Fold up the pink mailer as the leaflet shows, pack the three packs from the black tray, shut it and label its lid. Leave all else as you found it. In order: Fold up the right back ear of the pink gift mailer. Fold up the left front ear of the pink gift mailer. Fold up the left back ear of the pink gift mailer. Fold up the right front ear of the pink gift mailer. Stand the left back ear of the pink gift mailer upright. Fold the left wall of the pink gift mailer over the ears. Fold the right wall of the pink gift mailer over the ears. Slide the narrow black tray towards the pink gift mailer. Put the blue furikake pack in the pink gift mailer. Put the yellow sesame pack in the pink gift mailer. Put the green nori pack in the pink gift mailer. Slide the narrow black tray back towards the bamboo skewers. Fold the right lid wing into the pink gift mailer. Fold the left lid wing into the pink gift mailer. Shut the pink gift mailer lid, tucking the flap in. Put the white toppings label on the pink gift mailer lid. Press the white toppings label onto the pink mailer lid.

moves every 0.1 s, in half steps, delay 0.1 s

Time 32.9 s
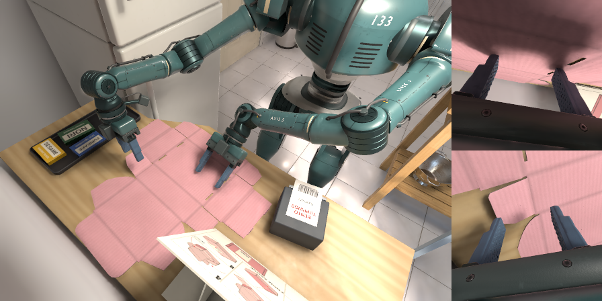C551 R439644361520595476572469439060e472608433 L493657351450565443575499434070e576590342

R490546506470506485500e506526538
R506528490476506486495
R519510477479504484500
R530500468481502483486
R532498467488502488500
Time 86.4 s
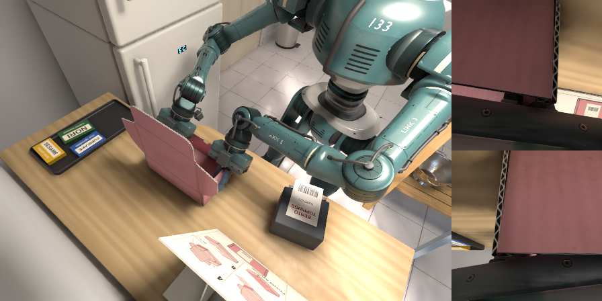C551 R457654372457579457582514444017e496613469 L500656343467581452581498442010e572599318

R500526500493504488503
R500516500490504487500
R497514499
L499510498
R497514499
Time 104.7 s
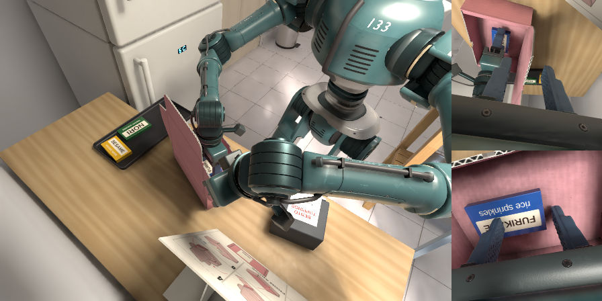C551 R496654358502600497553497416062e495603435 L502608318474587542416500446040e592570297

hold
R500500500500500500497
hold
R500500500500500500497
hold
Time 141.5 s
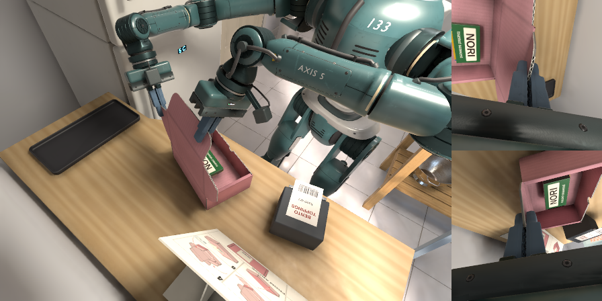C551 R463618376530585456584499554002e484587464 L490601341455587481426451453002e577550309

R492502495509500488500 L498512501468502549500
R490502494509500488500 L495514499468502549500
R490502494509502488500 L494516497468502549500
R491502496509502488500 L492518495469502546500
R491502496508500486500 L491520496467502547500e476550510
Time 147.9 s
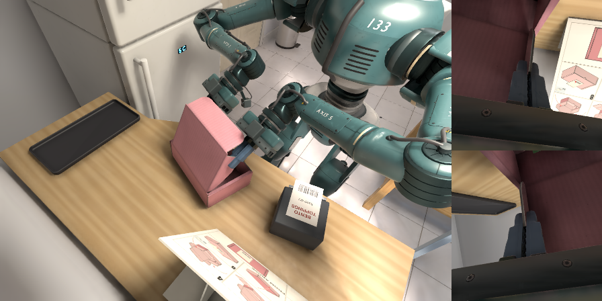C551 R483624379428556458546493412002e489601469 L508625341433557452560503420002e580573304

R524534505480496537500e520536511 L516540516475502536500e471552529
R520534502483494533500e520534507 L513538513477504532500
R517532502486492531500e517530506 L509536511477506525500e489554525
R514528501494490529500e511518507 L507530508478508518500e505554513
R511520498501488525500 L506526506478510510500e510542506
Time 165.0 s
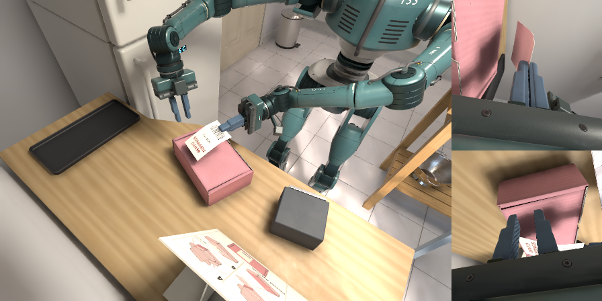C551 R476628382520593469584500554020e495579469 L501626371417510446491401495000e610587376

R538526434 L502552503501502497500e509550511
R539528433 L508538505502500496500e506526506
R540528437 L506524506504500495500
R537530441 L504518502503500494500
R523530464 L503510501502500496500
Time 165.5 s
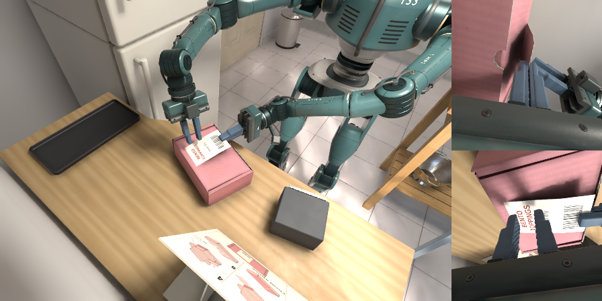C551 R486634366520593469584500554020e501582454 L502637373416513447488401493000e611596378

R507526489
R499522503
R499520503 L498498501500500500514
R498520501 L498496501
L500494500
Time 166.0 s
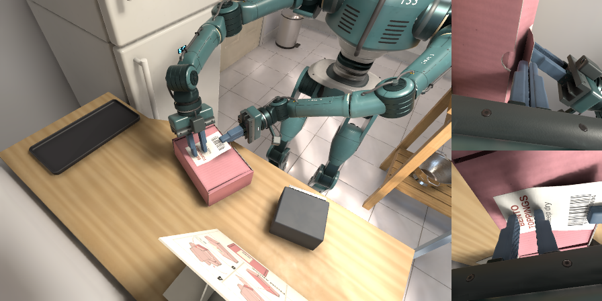C551 R489639361520593468584500554020e503585449 L502639373416516447487401492004e611596378

L498496497
L502494499
L525490515
R501514502 L547488525502500499536
R509496507e492488514 L553486515502500496500
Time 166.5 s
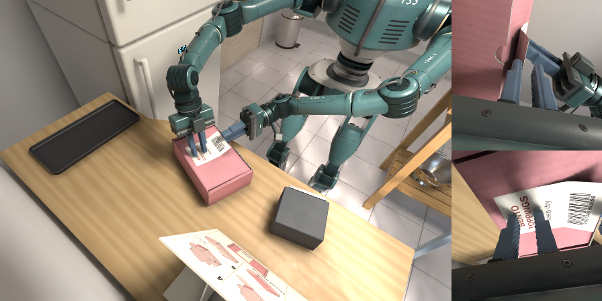C551 R489640361520593468584501554020e503585449 L505636375416515447487401492014e612595376

R523478515e483482531 L551482500502500496500
R549476532 L552478493502500496500e532470460
R568492544 L553476492503500494523
R547512533 L551474484503500494500
R519522512 L549470473
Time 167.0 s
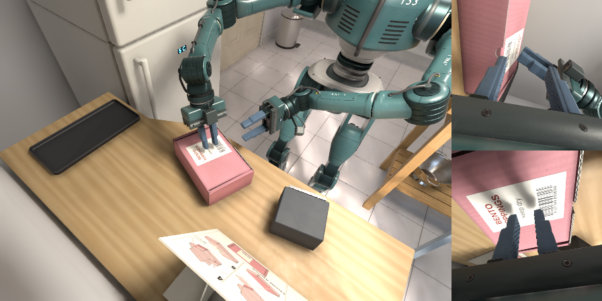C551 R499636367520593469584500554020e498583459 L519631376417520448482402490055e621589365

R503526501 L549466469502500496500
R501518502500498500510 L545468474502500496500e542462468
R500484504 L529480486
R492452507500500500536 L509496495
R478432527
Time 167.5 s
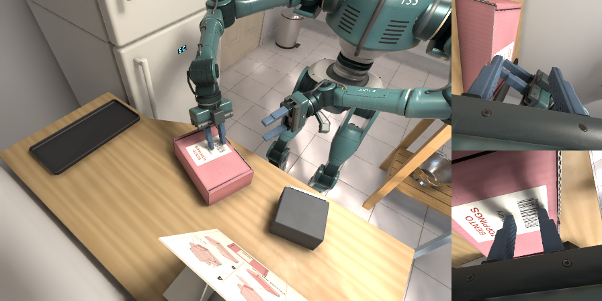C551 R501639369520593469584500555030e498584461 L532623370418524449479403488060e632581356

R468434551
R461438560
R461440560
R461440560502500499500
R463444556e492472542
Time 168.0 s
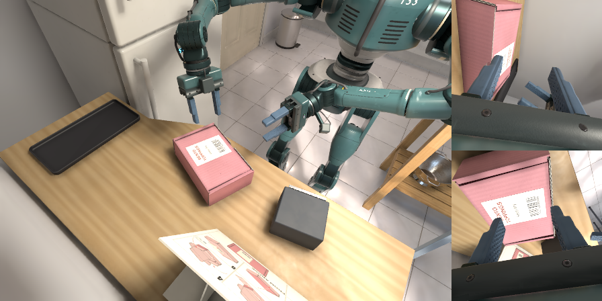C551 R493621382520593469584501555060e494578474 L532623369418524448479403488060e632581356

R478466534
R493490511
hold
hold
R500500500 L500500500
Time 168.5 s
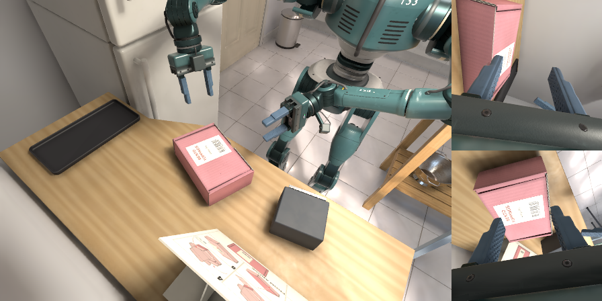C551 R488613390520593469584500555060e493574480 L532624369418524448479403488060e632581356

hold
hold
hold
hold
hold
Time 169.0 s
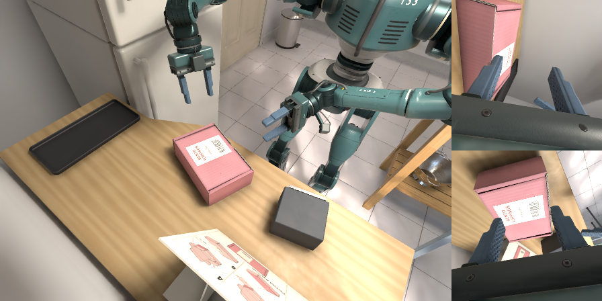C551 R488613390520593469584500555060e493574480 L532624369418524448479403488060e632581356

hold
hold
hold
hold
hold
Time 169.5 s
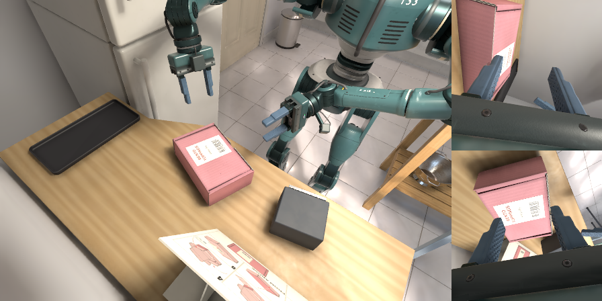C551 R488613390520593469584500555060e493574480 L532624369418524448479403488060e632581356

done
